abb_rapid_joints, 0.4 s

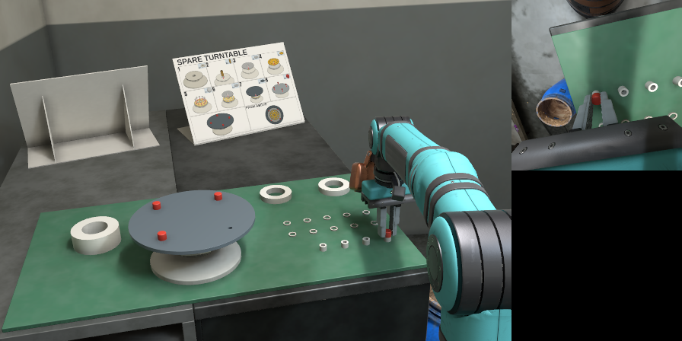R joints 23 3 96 0 80 -14, 643 -240 37, 0 0 -100, 15 99 0, 16. Camera -316 416 701, 86 -31 -41, -37 -93 -5
MoveAbsJ [22.5,3.3,96.4,0.2,80.2,-14.1], vmax, fine, tool0;
g_MoveTo 15.6;

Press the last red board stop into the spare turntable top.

MoveAbsJ [21.4,2.8,95.3,0.2,81.8,-12.9], vmax, fine, tool0;
g_MoveTo 0.4;
